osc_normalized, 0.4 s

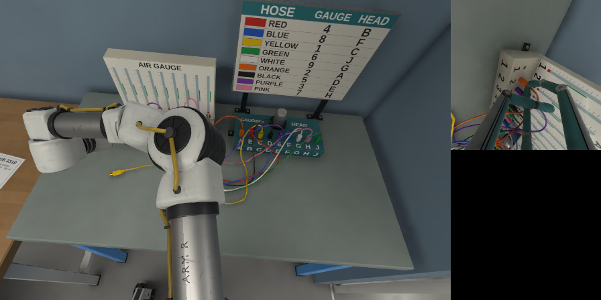R 705 116 72, 79 -23 -57, 55 -16 82, 37, tips 0 53 154, 8 8 200, -7 8 201. Base. Camera 236 -191 692, 54 -1 -84, 7 -100 6

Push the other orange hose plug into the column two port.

[0.004, 0.001, 0.014, 0.000, 0.000, 0.000, 0.62, 0.000, 0.000, 0.000, 0.006, 0.022, 0.005, -0.006, 0.022, 0.005, 0.000, 0.000, 0.000]
